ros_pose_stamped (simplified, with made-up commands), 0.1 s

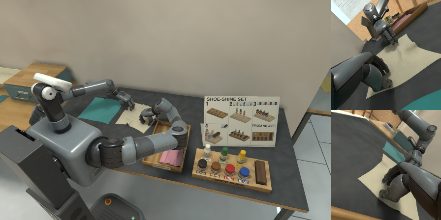R 542 -26 19, 0 12 -99, -12 99 12, 22, tips 17 29 123, 25 67 125, 6 68 125, -13 40 67. L 601 171 20, 3 -18 -98, -21 96 -18, 21, tips 18 -29 123, 25 -67 124, 6 -67 124, -13 -40 67. Base. Camera -230 -667 994, 64 40 -66, 51 -86 -3
right_pose: {position: {x: 0.5416, y: -0.0264, z: 0.0191}, orientation: {x: -0.062, y: 0.996, z: 0.060, w: 0.002}}
right_gripper: {position: 0.0221}
right_thumb: {thumb_x: 0.0174, thumb_y: 0.0288, thumb_z: 0.1234}
right_index: {index_x: 0.0254, index_y: 0.0672, index_z: 0.1245}
right_middle: {middle_x: 0.0056, middle_y: 0.0676, middle_z: 0.1245}
right_ring: {ring_x: -0.0131, ring_y: 0.0402, ring_z: 0.0665}
left_pose: {position: {x: 0.6012, y: 0.1707, z: 0.0199}, orientation: {x: -0.108, y: 0.990, z: -0.090, w: 0.005}}
left_gripper: {position: 0.0210}
left_thumb: {thumb_x: 0.0177, thumb_y: -0.0292, thumb_z: 0.1235}
left_index: {index_x: 0.0253, index_y: -0.0669, index_z: 0.1243}
left_middle: {middle_x: 0.0056, middle_y: -0.0665, middle_z: 0.1244}
left_ring: {ring_x: -0.0131, ring_y: -0.0403, ring_z: 0.0669}
base: {forward: 0.0000, left: 0.0000, turn_left: 0.000}

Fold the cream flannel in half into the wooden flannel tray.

right_pose: {position: {x: 0.5420, y: -0.0294, z: 0.0225}, orientation: {x: -0.062, y: 0.996, z: 0.059, w: 0.001}}
right_gripper: {position: 0.0308}
right_thumb: {thumb_x: 0.0175, thumb_y: 0.0205, thumb_z: 0.1245}
right_index: {index_x: 0.0254, index_y: 0.0676, index_z: 0.1247}
right_middle: {middle_x: 0.0056, middle_y: 0.0677, middle_z: 0.1242}
right_ring: {ring_x: -0.0132, ring_y: 0.0404, ring_z: 0.0666}
left_pose: {position: {x: 0.6013, y: 0.1737, z: 0.0232}, orientation: {x: -0.109, y: 0.990, z: -0.090, w: 0.006}}
left_gripper: {position: 0.0310}
left_thumb: {thumb_x: 0.0167, thumb_y: -0.0193, thumb_z: 0.1244}
left_index: {index_x: 0.0251, index_y: -0.0671, index_z: 0.1244}
left_middle: {middle_x: 0.0056, middle_y: -0.0667, middle_z: 0.1245}
left_ring: {ring_x: -0.0131, ring_y: -0.0403, ring_z: 0.0670}
